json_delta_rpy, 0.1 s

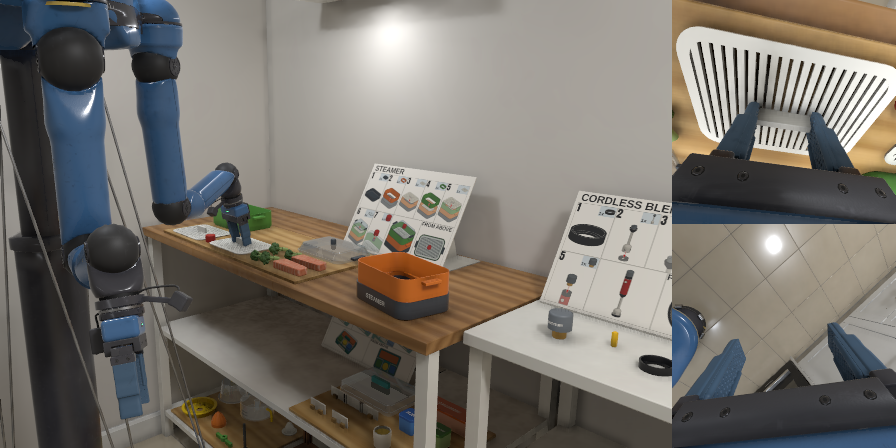R 288 -535 84, 19 -29 -94, 27 -90 33, 94. L 194 585 35, 15 14 -98, -70 71 0, 55. Base. Camera 629 -1308 530, -6 97 -22, 100 7 0

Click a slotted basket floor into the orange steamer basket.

{"left": {"position": {"x": 6.2, "y": -5.4, "z": 17.1}, "grip": 0.48}}
